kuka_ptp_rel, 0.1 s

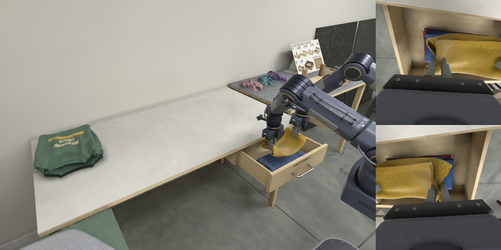R joints -28 73 -42 78 40 45 -19, 556 -111 836, -1 12 -99, -1 -99 -12, 11. L joints 3 68 16 76 -41 47 34, 560 82 836, -1 -12 -99, -1 -99 12, 13. Torso joints 592. Base. Camera -93 1018 1589, 74 -46 -50, -54 -84 -3

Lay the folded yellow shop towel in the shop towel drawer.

R: PTP_REL {A1 0.51, A2 1.54, A3 0.37, A4 -0.75, A5 0.00, A6 -0.89, A7 0.33}
R: GRIP(5.5)
L: PTP_REL {A1 -0.04, A2 1.36, A3 -0.79, A4 -0.46, A5 -0.52, A6 -1.21, A7 0.17}
L: GRIP(7.7)
